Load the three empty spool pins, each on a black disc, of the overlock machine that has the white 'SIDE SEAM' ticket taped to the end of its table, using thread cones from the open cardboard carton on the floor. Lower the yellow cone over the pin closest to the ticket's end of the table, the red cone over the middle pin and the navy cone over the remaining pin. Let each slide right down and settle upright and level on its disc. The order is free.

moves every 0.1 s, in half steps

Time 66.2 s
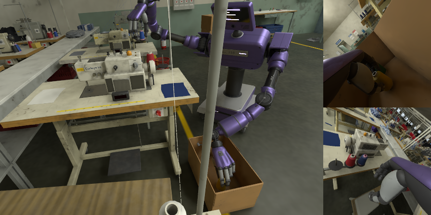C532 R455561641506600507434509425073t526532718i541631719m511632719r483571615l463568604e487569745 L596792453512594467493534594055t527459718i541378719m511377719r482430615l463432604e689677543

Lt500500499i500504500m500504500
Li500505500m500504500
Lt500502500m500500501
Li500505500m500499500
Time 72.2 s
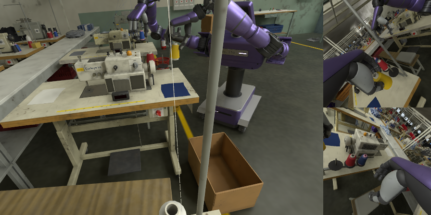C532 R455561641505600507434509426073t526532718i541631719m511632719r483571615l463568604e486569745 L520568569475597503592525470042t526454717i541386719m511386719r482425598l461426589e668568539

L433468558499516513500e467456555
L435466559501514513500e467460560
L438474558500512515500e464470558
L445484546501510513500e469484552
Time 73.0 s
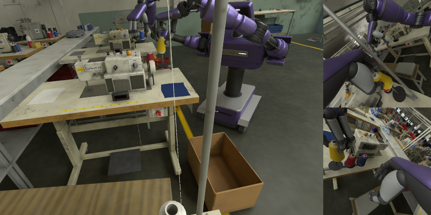C532 R455561641506600507434509426073t526532718i541631719m511632719r483571615l463568604e486569745 L498561587468594509582532453042t526454717i541387719m511386719r482425598l461426589e656551562

Le493512497
hold
hold
hold
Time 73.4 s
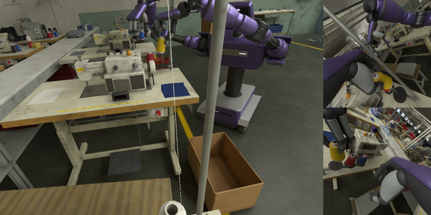C532 R455561641506600507434509425073t526532718i541631719m511632719r483571615l463568604e486569745 L498560587466594509582534454042t526454717i541387719m511386719r482425598l461426589e657551561

hold
hold
L505498504
hold
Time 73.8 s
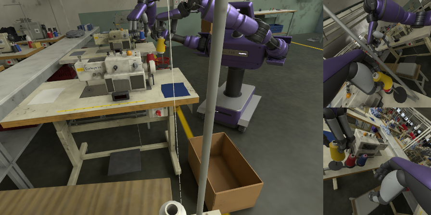C532 R455561641506600507434509425073t526532718i541631719m511632719r483571615l463568604e486569745 L498561587466594509582534454042t526454717i541387719m511386719r482425598l461426589e658551560

hold
hold
L510512498e492516494
L514528493499500497500e504512486
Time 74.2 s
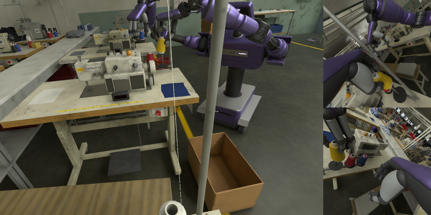C532 R455561641506600507434509425073t526532718i541631719m511632719r483571615l463568604e486570745 L498562587466594509582534454042t526454717i541387719m511386719r482425598l461426589e659551559

L512538492497500497500e500508489
L507536499496502494500e493508506
L501542507495502491500e473514523
L493548510491502490500
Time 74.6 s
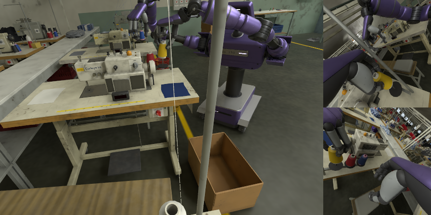C532 R455560641505600507434509425073t526532718i541631719m511632719r483571615l463568604e486569745 L500571586470595507583529452042t526455717i541387719m511386719r482425598l461426589e660549558

L491548511491502490500
L493542510491500492500
L499534506493500495500
L500530504495500498500
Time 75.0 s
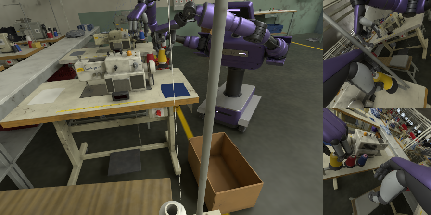C532 R455561641506600507434509425073t526532718i541631719m511632719r483571615l463568604e486569745 L498581588477597502584521450042t526454717i541387719m511386719r482425598l461426589e655552563

L502526501
L503518503
L505506502
L504500502t503486497m500507498
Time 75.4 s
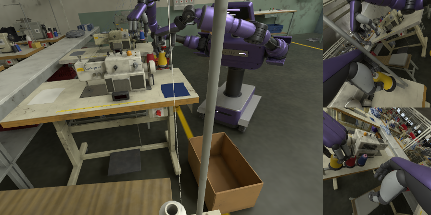C532 R455561641506600507434509425073t526532718i541631719m511632719r483571615l463568604e486569745 L498586587477597500584520450042t525454717i541387719m511386719r482425598l461426589e656553561

hold
hold
Lt502489498i500506499m500505498
L504498502t500496500i500502500m500502500
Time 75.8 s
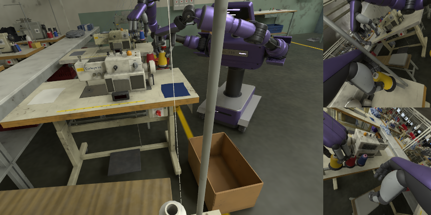C532 R455561641506600507434509426073t526532718i541631719m511632719r483571615l463568604e486569745 L498586587477597500584520450042t526454717i542386719m511385719r482425598l461426589e656554561

L504496502t500501500i500499500m500499500l500500501
Lt500502500i499498500m500498500l500500501
L504494502t500503500i500497500m500497500l501500500
L504488502t500504500i500496500m500496500l501500500
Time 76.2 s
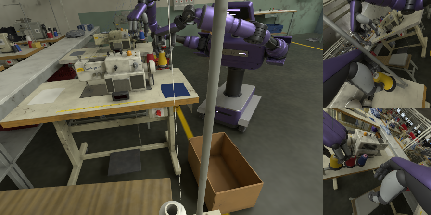C532 R455561641506600507434509425073t526532718i541631719m511632719r483571615l463568604e486569745 L498585587477597501584520450048t525457718i541383719m511382719r482425598l461426589e656553561

L504468500503498503500t500511500i500487500m500487500r501504505l502503504e490506509
L506448501506498507500t501510500i500486500m500487500r501505507l502506507e501500503
L511432496507496510500r500501509l501502506
L515428491509494510500r500501505l501501504
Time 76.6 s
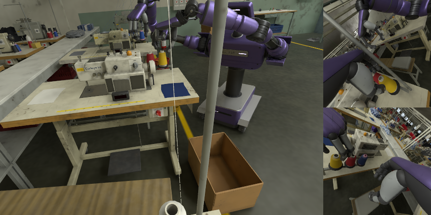C532 R455561641506600507434509425073t526532718i541631719m511632719r483571615l463568604e486570745 L499573587472596504584526453072t526468718i541369719m511369719r483428606l462430596e658550560

L529436478508492508500r500501503l501500503
L547446462506492507500r500500504l501500503e543494451
L567462442505490504500r500500504l501500503e558494436
L578478431505488498500r500500504l501500503e563498436
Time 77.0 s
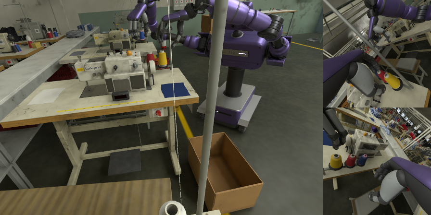C532 R455561641506600507434509425073t526532718i541631719m511632719r483571615l463568604e486569745 L510563577468594504586532461073t526468718i541369719m511369719r483429611l462431600e671544550

L580490426504488495500r500500504l500500503e561504439
L580488428503490493500r500500504l500500503e554504452
L578488431501490492500r500501503e545506461
L569490436501490492500l501501502e540504469
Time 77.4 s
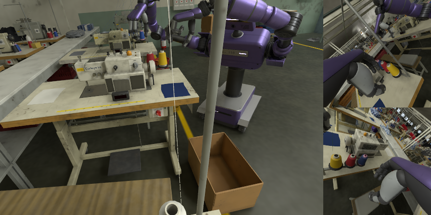C532 R455561641506600507434509425073t526532718i541631719m511632719r483571615l463568604e486569745 L527561562469595503590531470073t526468718i541369719m511369719r483430616l462431603e690540538

L554494452501492492500
L538494468501496494500
L519498486499498493500
L506500496498500495500
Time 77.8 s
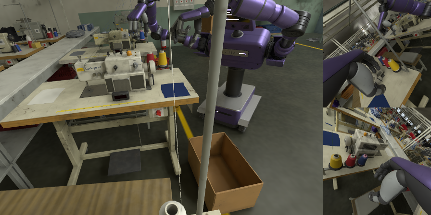C532 R455561641506600507434509425073t526532718i541631719m511632719r483571615l463568604e486569745 L533561555471596503592529473073t526468718i541369719m511369719r483430616l463432604e698539534

hold
L501500503
hold
hold
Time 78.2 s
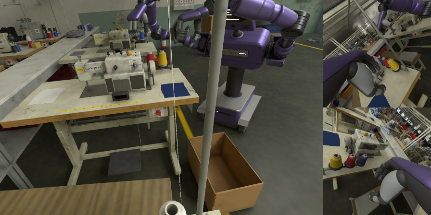C532 R455561641506600507434509426073t526532718i541631719m511632719r483571615l463568604e486569745 L533561555472596503592528473073t526468718i541369719m511369719r483430616l463432604e697539534

hold
hold
hold
hold
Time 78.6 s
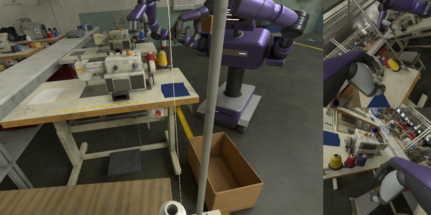C532 R455561641506600507434509425073t526532718i541631719m511632719r483571615l463568604e486569745 L533561555472596503592528473073t526468718i541369719m511369719r483430616l463432604e697539534

hold
hold
hold
